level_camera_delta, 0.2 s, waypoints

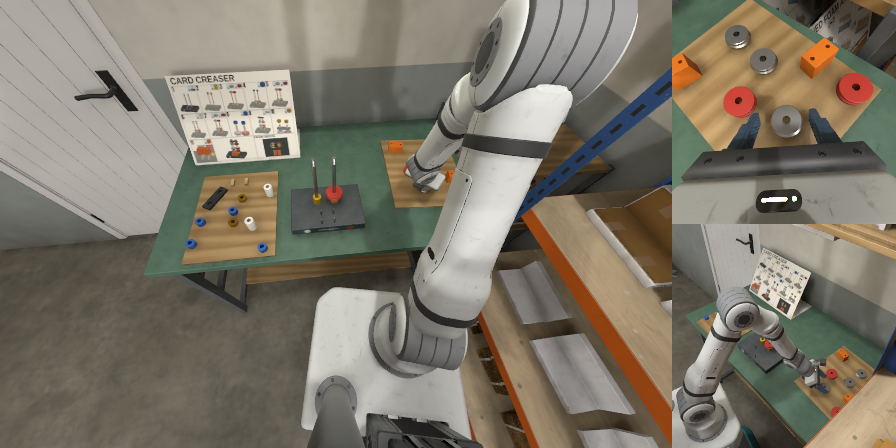R 321 595 550, 41 77 49, 77 0 -64, 70. Base. Camera 646, 0 85 53, 100 0 0

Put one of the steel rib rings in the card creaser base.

R506504502500499499500 B499500500
